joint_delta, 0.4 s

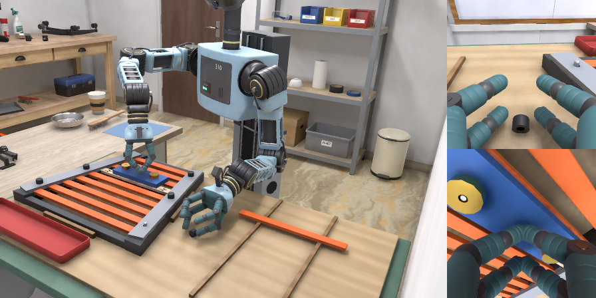R joints 93 -3 -99 72 -86 61 95, 477 168 75, 13 35 -93, -94 34 0, 0, tips 19 -2 129, 19 6 129, -19 4 130, -19 -4 130. L joints -15 -4 33 124 -154 34 -110, 474 462 53, 91 33 -23, 34 -94 0, 27, tips 19 22 131, 19 -21 131, -19 -22 131, -19 21 131. Torso joints 657. Base. Camera 903 1178 587, -54 -75 -38, -82 57 4

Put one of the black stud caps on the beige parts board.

R490499493497493488499501t500536468i500453447m500454444r500546445 L588667466521410857709499t500500500i500500500m500500500r500500500 B500500500
